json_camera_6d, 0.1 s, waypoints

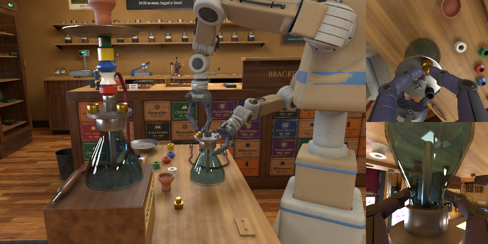R 98 110 1044, -67 59 -46, 65 16 -74, 49, tips 0 -33 145, 0 32 146. L 62 24 1000, 1 97 23, -86 -11 50, 8, tips 0 11 146, 0 -13 146. Base. Camera 462, -1 -97 -22
{"right": {"position": [0.098, 0.110, 1.044], "rotation": [0.363, 0.791, 0.493, 0.652, 0.163, -0.741], "gripper": 0.049, "thumb": [0.000, -0.033, 0.145], "index": [0.000, 0.032, 0.146]}, "left": {"position": [0.062, 0.024, 1.000], "rotation": [-0.510, 0.199, -0.837, -0.860, -0.107, 0.499], "gripper": 0.008, "thumb": [0.000, 0.011, 0.146], "index": [0.000, -0.013, 0.146]}, "base": [0.000, 0.000, 0.000]}

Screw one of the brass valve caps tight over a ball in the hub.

{"right": {"position": [0.098, 0.113, 1.044], "rotation": [0.371, 0.790, 0.488, 0.640, 0.163, -0.751], "gripper": 0.034, "thumb": [0.000, -0.009, 0.138], "index": [0.000, -0.001, 0.136]}, "left": {"position": [0.061, 0.025, 1.000], "rotation": [-0.946, 0.083, -0.313, -0.323, -0.211, 0.922], "gripper": 0.000, "thumb": [0.000, 0.005, 0.143], "index": [0.000, -0.001, 0.142]}, "base": [0.000, 0.000, 0.000]}
